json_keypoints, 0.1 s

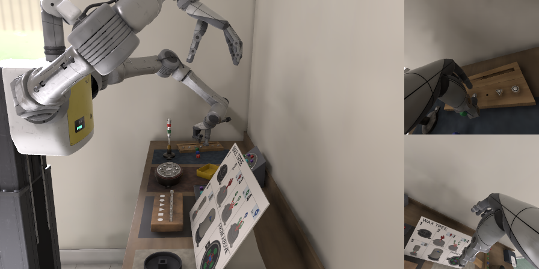R 557 -153 1358, 0 0 -100, 100 0 0, 104, tips 9 -10 133, 25 112 135, 7 113 135, -11 113 131. L 492 637 837, -7 10 -99, 65 -75 -12, 12, tips 16 -31 122, 18 -71 124, 7 -47 80, -11 -43 71. Base. Camera 585 -1156 1468, -5 95 -31, 100 6 2
{"right": {"points": [557.2, -152.4, 1477.9, 495.1, -152.7, 1358.1, 618.8, -152.7, 1357.8], "thumb": [8.8, -10.0, 133.1], "index": [24.9, 112.3, 134.9], "middle": [6.5, 112.7, 135.3], "ring": [-11.4, 113.1, 131.3]}, "left": {"points": [499.7, 624.5, 956.0, 502.0, 624.9, 835.0, 481.5, 648.6, 838.8], "thumb": [16.5, -31.1, 122.2], "index": [18.0, -70.6, 123.9], "middle": [7.1, -47.0, 79.8], "ring": [-11.1, -43.4, 70.8]}, "base": [0.0, 0.0, 0.000]}

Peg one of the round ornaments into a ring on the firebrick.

{"right": {"points": [557.4, -152.6, 1477.9, 495.3, -152.7, 1358.0, 619.0, -152.7, 1357.8], "thumb": [8.8, -9.9, 133.1]}, "left": {"points": [500.0, 624.9, 953.5, 502.2, 625.2, 832.5, 481.7, 649.0, 836.3], "thumb": [16.6, -30.9, 122.1], "index": [18.0, -70.6, 123.8], "middle": [7.1, -47.0, 80.0], "ring": [-11.1, -43.5, 70.4]}, "base": [0.2, 0.0, 0.000]}
